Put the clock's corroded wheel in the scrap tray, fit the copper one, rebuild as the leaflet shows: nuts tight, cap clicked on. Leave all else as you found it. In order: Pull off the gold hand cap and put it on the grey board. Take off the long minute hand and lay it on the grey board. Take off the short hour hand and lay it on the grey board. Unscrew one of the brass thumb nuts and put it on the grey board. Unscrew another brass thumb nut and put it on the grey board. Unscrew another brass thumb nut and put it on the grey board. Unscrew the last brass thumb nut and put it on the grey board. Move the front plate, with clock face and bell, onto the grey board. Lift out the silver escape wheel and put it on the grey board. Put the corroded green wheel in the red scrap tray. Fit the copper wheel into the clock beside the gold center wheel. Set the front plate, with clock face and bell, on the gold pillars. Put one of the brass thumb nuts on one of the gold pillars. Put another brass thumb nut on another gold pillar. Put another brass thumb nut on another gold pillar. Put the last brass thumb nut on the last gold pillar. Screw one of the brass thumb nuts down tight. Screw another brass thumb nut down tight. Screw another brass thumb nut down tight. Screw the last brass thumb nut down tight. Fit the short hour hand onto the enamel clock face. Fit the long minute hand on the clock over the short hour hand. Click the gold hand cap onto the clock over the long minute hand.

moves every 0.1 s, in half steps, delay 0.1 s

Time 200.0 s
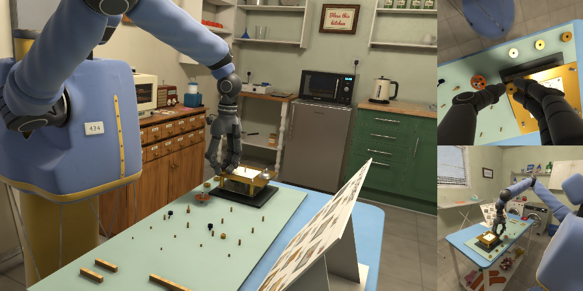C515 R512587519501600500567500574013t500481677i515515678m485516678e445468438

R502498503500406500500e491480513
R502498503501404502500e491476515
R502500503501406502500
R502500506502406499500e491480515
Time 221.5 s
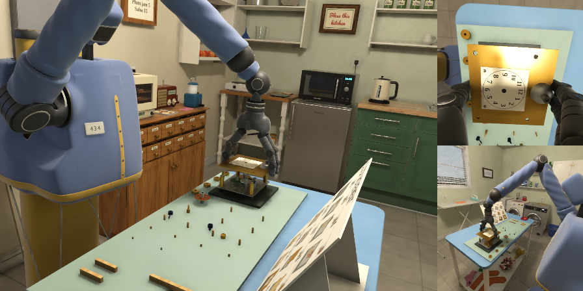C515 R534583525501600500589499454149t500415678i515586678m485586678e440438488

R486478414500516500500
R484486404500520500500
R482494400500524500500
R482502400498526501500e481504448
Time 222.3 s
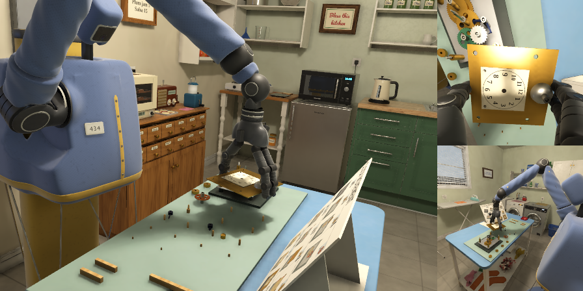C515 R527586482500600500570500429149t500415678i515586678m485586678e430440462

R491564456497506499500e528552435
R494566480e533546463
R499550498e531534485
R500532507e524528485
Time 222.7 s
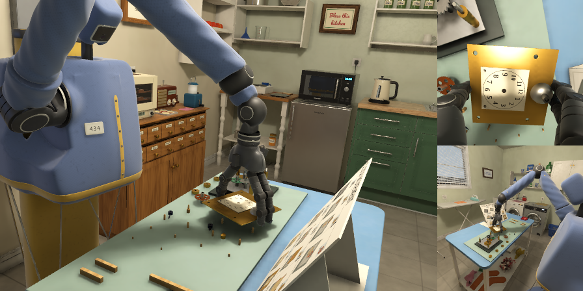C515 R526599475500600500568500427149t500415678i515586678m485586678e434447453

R497522507500500500500e518528479
R498512501e513526475
R498508501e508524476
R499500503
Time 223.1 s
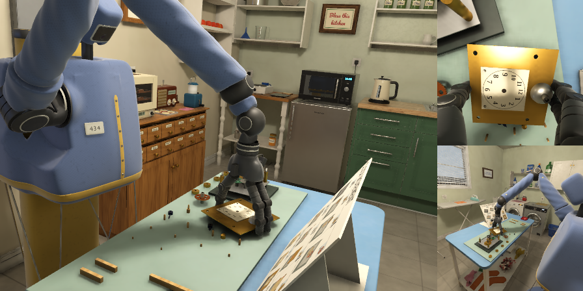C515 R526605475500600500568500427149t500415678i515586678m485586678e437454448

hold
hold
hold
hold
hold
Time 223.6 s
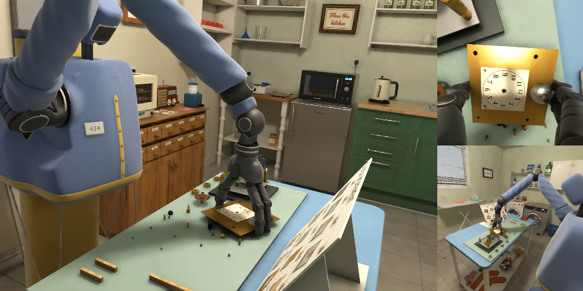C515 R526606475500600500568500427149t500415678i515586678m485586678e437454448

R499500503t500520504i500483504m500483504
Rt500499500i500500501m500500501
Rt500499500i500502500m500502500
R499498503t500498500i500503500m500503500
Rt500497501i500502500m500502500
Rt500493498i500505498m500505498
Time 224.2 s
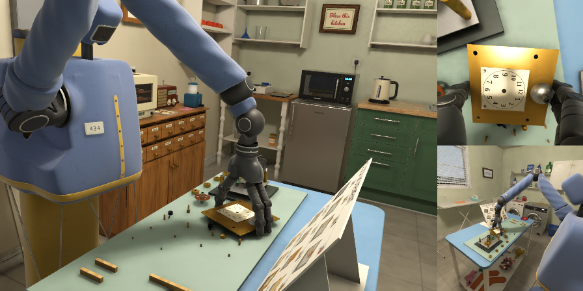C515 R526606475500600500568499427153t500411677i515590677m485590677e437454448

Rt500493497
Ri500503499m500503499
Rt500498499
hold
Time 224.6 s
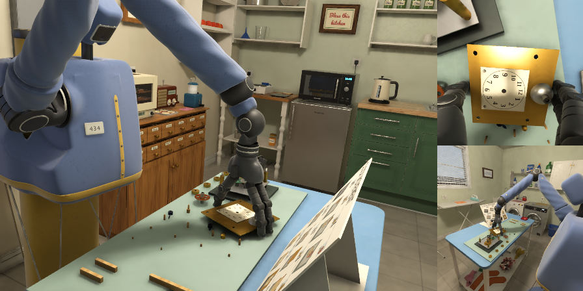C515 R526606475500600500568500427153t500404674i515594676m485594676e437454447

R499494503
R499486503
R499476503
R499466503
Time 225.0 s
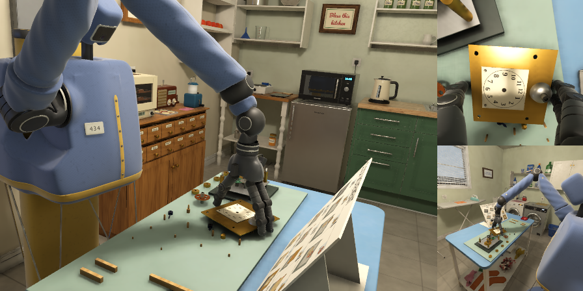C515 R526604475500600500568500427153t500404675i515594676m485594676e437454448

R501456502
R501450502
R499454503
R498466501
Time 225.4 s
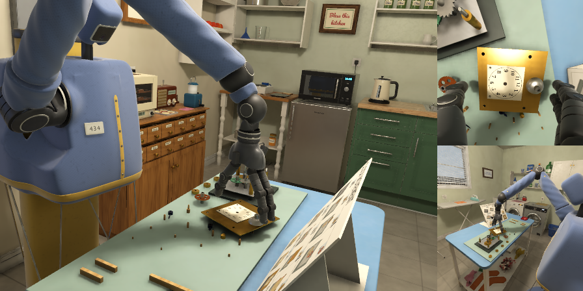C515 R526594475500600500568500427153t500404675i515594676m485594676e432448449

R498480501
R501490502
hold
R499498503
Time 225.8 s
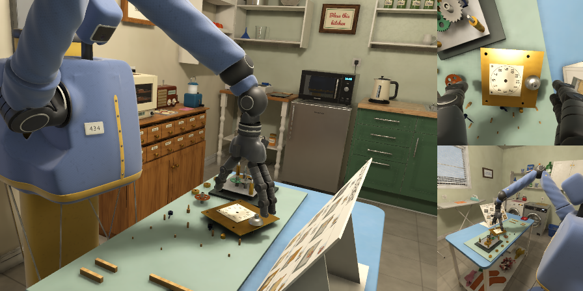C515 R526592475500600500568500427153t500404675i515594676m485594676e431447450

hold
hold
Rt500501501i500499501m500499501
Rt500503501i500498501m500497501
Rt500503502i500497502m500497502
Rt500503501i500497501m500497501
Ri500498501
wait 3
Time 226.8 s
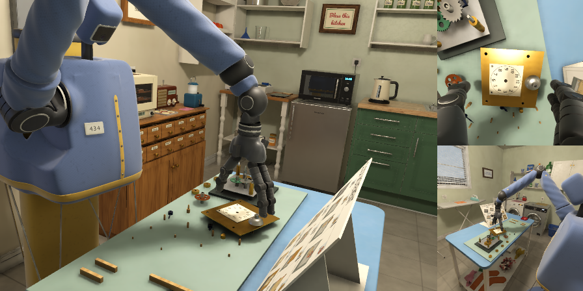C515 R526592475500600500568500427153t500408676i515591678m485590678e431447450

R501488509500506500500t500509500i500491500m500491500
R501476516500514500500t500512500i500488500m500487500
R502470525499524498500t500512500i500489500m500488500
R504470533497534499500t500509500i500490500m500489500
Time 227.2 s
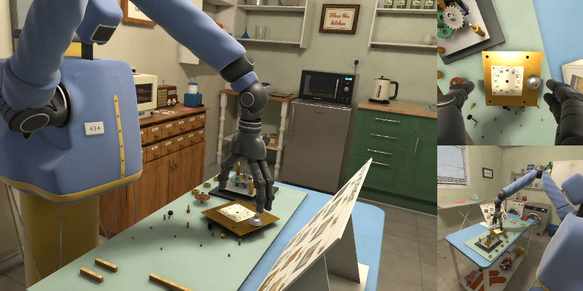C515 R526589477500600500562500422140t500418677i515581679m485580678e430447450

R504472536498548501500t500507500i500489500m500488500
R504474540500560500500t500506500i500489500m500488500
R504478540500572500500t500506500i500489500m500488500e510512494
R504478540500584500500t500507500i500489500m500488500e515516493
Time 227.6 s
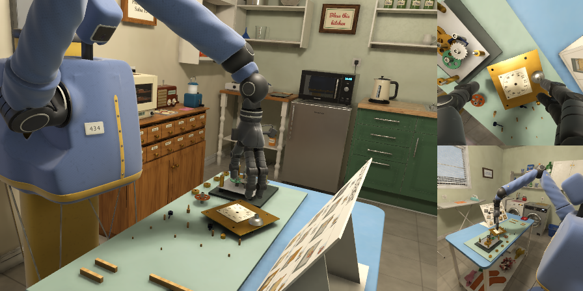C515 R527583485501600499527499404118t500427677i515568678m485566678e430447450

R504480540498590501500t500507500i500489500m500488500e517520489
R504482540498592501500t500508500i500489500m500488500e520522487
R502484541500592500500t500508500i500489500m500488498e520524487
R503484543500594500500t500509500i500489498m500488493e521524489
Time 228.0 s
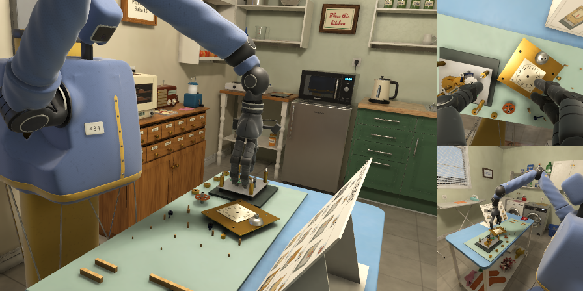C515 R528579494500600499454500411093t500437677i515554678m485550678e434451448

R503486543500594500500t500509500i500488493m500488488
R505486542498592501500t500510500i500488488m500487485
R505490542498592501500t500509500i500487484m500489489
R504492545500594500500t500511493i500489488m500490493e528528496
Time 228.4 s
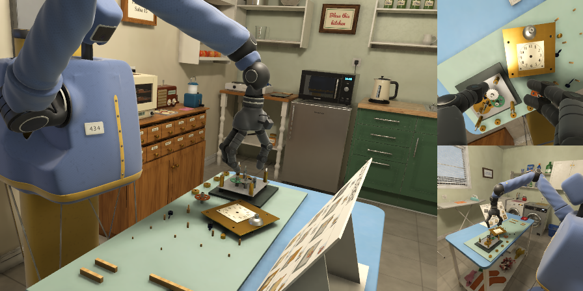C515 R529577502499600500411499455068t500447677i515539669m485535664e437455446

R503496543500592500500t500512488i500490494m500491498
R504498545500590500500t500512484i500491498m500489499
R503508546498582501500t500512488i500488500m500495500
R503514543498572501500t500509493i500495500m500495500
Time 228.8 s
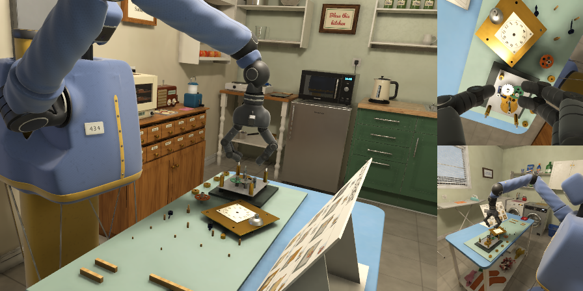C515 R530577512499600500404499528038t500464661i515525660m485523660e445463446

R504522536500560500500t500507497i500495500m500497500e531530504
R503530527500546500500t500505499
R499532517500532500500t500505500
R499526510499520498500t500507500
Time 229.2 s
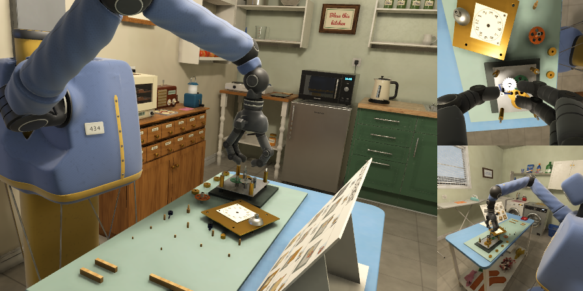C515 R530583518499600500421499561026t500472658i515520660m485520660e451469446

R499514506500510500500i500499500
R499504503500504500500t500505500
Rt500503498i500496498m500496498
R499498503t500502500i500499500m500499500
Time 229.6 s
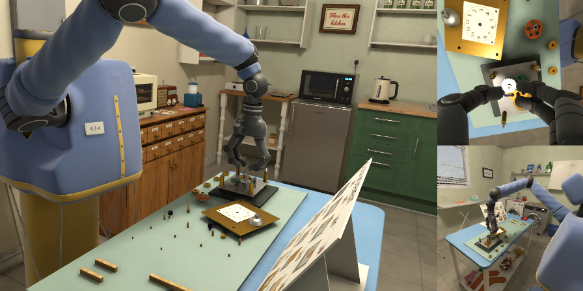C515 R530586518499600500424499565020t500478659i515520660m485520660e452470446

Rt500503499i500497499m500497499
Rt500500501i500502501m500502501
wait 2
R499500503i500501500
R500506500499500498500
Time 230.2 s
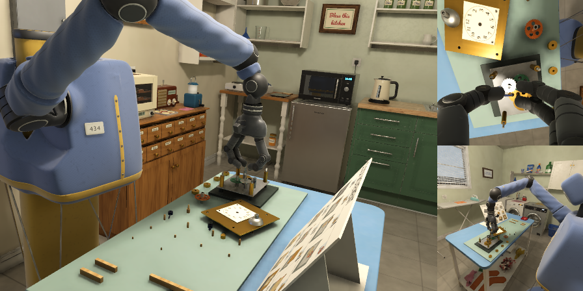C515 R530586518499600501424499565018t500479658i515519660m485519660e452470446

R500518500
R499528503
R499534503
R499532503
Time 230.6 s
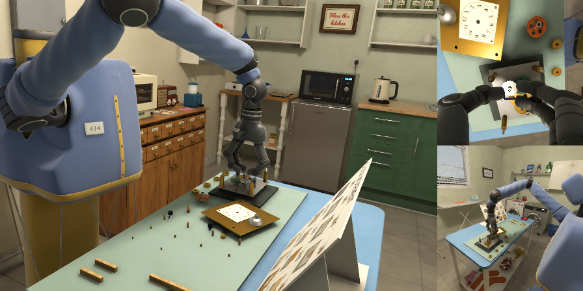C515 R531591518500600500424500565018t500479658i515520660m485519660e454474444

R498526504
R498520504
R499510503
hold
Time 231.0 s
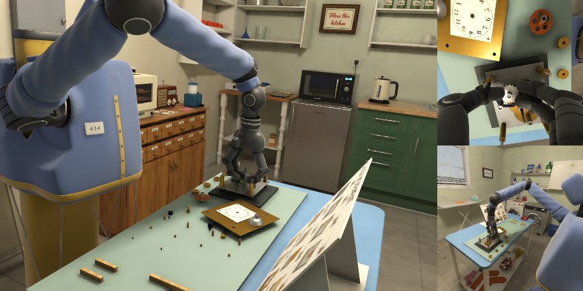C515 R530596518500600500424500565018t500479658i515520660m485519660e455477444

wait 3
Rt500505500i500495500m500495500
hold
Rt500505500i500495500m500495500
Rt500504500i500495500m500495500
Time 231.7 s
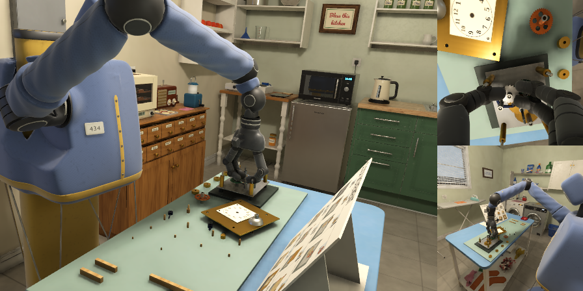C515 R530596518500600500424500565012t500482658i515517660m485516660e456477444

Ri500495500m500495500
Rt500503500i500495500m500495500
Rt500504500i500495500m500499500
Rt500500499i500500499
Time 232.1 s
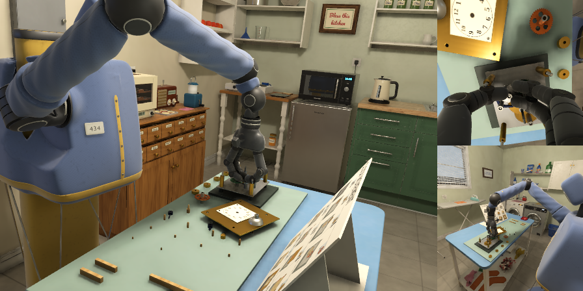C515 R530596518500600500424500565004t500485659i515511660m485512660e456477444

Rt500501498i500500499m500498498
hold
R499500503i500499500m500497499
R499504503
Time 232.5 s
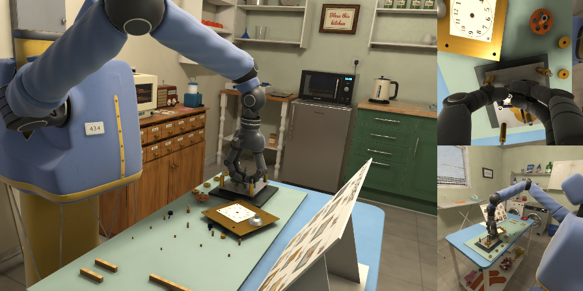C515 R530596518500600500424500565003t500486658i515510659m485512660e456477444

Rt500502500
R498498501
hold
hold
